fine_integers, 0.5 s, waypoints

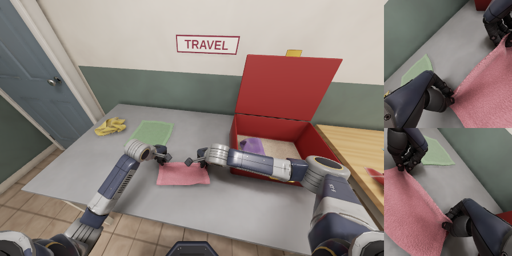R 473 -51 828, -6 -2 -100, 96 26 -7, 0, tips 18 44 124, 22 56 127, 3 46 125, -13 47 122, -28 49 109. L 494 152 827, -7 1 -100, -96 26 7, 0, tips 16 -37 125, 22 -49 125, 8 -49 127, -13 -47 122, -28 -49 110. Base. Head 0 42. Camera 117 0 1406, 74 0 -67, 0 -100 0
47344,-5148,82808,-18832,-24645,845,0,1845,4436,12412,2250,5603,12688,347,4569,12526,-1253,4676,12158,-2777,4872,10928,49353,15195,82700,18842,-24525,-752,0,1589,-3691,12497,2179,-4934,12538,783,-4939,12652,-1268,-4670,12173,-2804,-4935,10959,0,0,0,7,7334

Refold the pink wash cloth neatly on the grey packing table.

47340,-5151,82808,-18834,-24640,853,2549,1419,2359,12436,2063,6723,12568,456,6612,12523,-1356,6507,12165,-2792,6879,10942,49353,15208,82688,18837,-24525,-767,2576,1530,-2561,12465,2077,-7065,12555,425,-6917,12463,-1266,-6583,12160,-2795,-6750,10989,-5,21,0,15,7334
